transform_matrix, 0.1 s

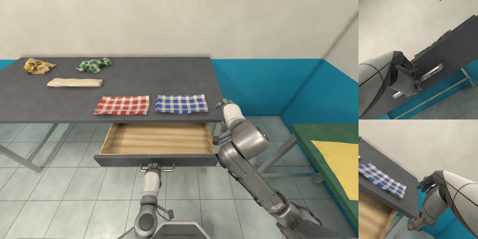R 548 -177 931, 50 1 -87, 87 2 50, 89, tips 10 -2 134, 25 103 135, 7 103 135, -12 104 132. L 413 100 711, 71 0 -70, -70 0 -71, 0, tips 17 -43 133, 27 -56 136, 6 -53 135, -12 -58 131. Base. Head 0 48. Camera 134 0 1387, 67 0 -75, 0 -100 0
right matrix: -0.018 0.866 0.501 0.548 1.000 0.015 0.008 -0.177 0.000 0.501 -0.866 0.931; gripper: 0.089; thumb: 0.010 -0.002 0.134; index: 0.025 0.103 0.135; middle: 0.007 0.103 0.135; ring: -0.012 0.104 0.132
left matrix: 0.004 -0.704 0.710 0.413 -1.000 -0.005 0.001 0.100 0.003 -0.710 -0.704 0.711; gripper: 0.000; thumb: 0.017 -0.043 0.133; index: 0.027 -0.056 0.136; middle: 0.006 -0.053 0.135; ring: -0.012 -0.058 0.131
base: 0.000 0.000 0.000
head: 0.001 0.838

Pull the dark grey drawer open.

right matrix: -0.018 0.866 0.500 0.547 1.000 0.016 0.008 -0.177 -0.001 0.500 -0.866 0.932; middle: 0.006 0.103 0.135
left matrix: 0.004 -0.717 0.697 0.399 -1.000 -0.005 0.001 0.100 0.003 -0.697 -0.717 0.713; thumb: 0.016 -0.061 0.126; index: 0.021 -0.040 0.129; middle: 0.006 -0.050 0.133; ring: -0.011 -0.053 0.128
head: -0.001 0.837
